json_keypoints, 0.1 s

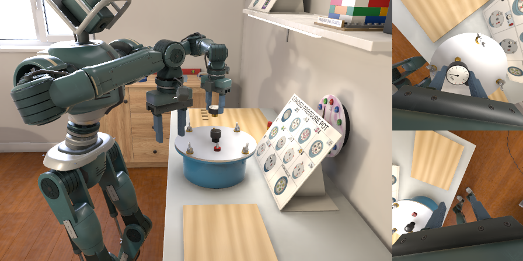R 444 -202 294, 0 0 -100, -51 -86 0, 58. L 431 207 233, -1 1 -100, 93 -37 -1, 49. Base. Camera 787 -902 635, -33 86 -39, 93 37 1
{"right": {"points": [444.4, -202.5, 414.2, 463.7, -168.8, 294.2, 424.3, -235.8, 294.2]}, "left": {"points": [431.9, 206.4, 353.3, 462.8, 194.4, 233.0, 399.1, 220.1, 233.7]}, "base": [0.0, 0.0, 0.000]}

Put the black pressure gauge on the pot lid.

{"left": {"points": [429.6, 206.8, 333.3, 458.6, 195.3, 213.2, 400.4, 218.8, 213.4]}, "base": [0.0, 0.1, 0.000]}
